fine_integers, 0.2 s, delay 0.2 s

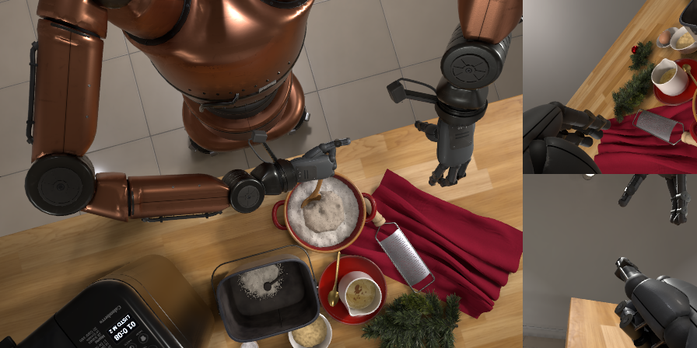R 357 144 1044, -45 61 -66, 45 79 42, 0, tips 46 84 65, 19 39 47, 4 38 44, -10 35 40. L 427 267 1189, 0 0 -100, -100 0 0, 81, tips 13 10 103, 18 -89 104, 3 -89 105, -11 -90 102. Camera 420 -19 1866, -5 1 -100, 26 96 0
35708,14385,104354,-4061,-23852,-7622,0,4572,8435,6521,1927,3918,4722,410,3760,4440,-1034,3549,4046,42670,26704,118920,-22211,22217,2,8060,1260,1028,10332,1775,-8898,10427,337,-8948,10526,-1057,-9013,10208

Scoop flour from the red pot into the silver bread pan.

35324,14455,99387,-3366,-26396,-8197,0,4574,8442,6513,1945,4135,4661,409,3989,4352,-1035,3653,3864,42682,26708,118912,-22212,22213,0,8060,1260,1028,10332,1775,-8898,10427,337,-8948,10526,-1057,-9013,10208
